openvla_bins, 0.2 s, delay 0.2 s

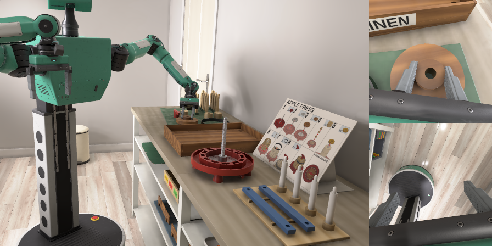R -433 -98 1106, -5 97 26, -65 16 -74, 110. L 15 -35 1957, -14 84 -53, -99 -8 13, 44. Base. Camera 530, 5 -97 -26

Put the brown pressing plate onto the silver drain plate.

128 128 128 128 128 128 255 138 124 86 128 128 128 79 128 128 128
